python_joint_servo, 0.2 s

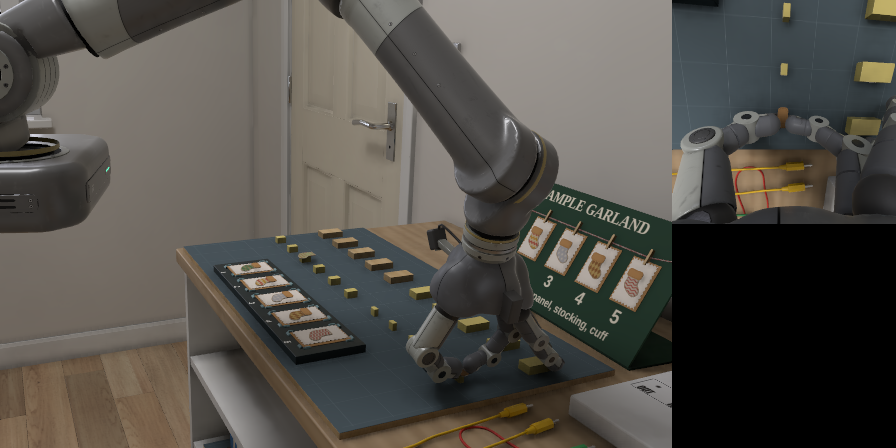R joints 2 61 -37 85 32 74 -96, 616 -205 24, -1 26 -96, 96 27 6, 5, tips 0 -16 158, 30 120 161, 0 12 160, -30 116 164. Torso joints 818. Base. Camera 334 -977 427, 15 95 -26, 99 -15 2
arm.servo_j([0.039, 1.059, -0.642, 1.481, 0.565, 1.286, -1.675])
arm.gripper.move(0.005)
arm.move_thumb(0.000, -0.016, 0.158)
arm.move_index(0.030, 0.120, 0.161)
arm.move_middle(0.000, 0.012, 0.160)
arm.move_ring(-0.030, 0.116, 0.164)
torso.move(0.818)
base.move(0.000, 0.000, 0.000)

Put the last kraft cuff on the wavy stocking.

arm.gripper.move(0.000)
arm.move_thumb(0.000, -0.014, 0.157)
arm.move_index(0.030, 0.114, 0.166)
arm.move_middle(0.000, 0.009, 0.159)
arm.move_ring(-0.030, 0.117, 0.163)
